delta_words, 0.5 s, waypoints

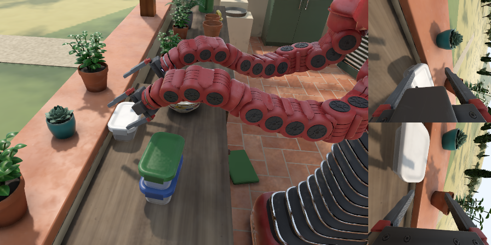R -173 498 891, -84 54 -7, -54 -84 -2, 80. L -185 499 690, -72 63 28, -59 -78 21, 80. Camera 632, 2 60 80, 100 -3 0

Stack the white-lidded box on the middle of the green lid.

R left 7 down 52 near 2 tipaway 0 L left 1 down 46
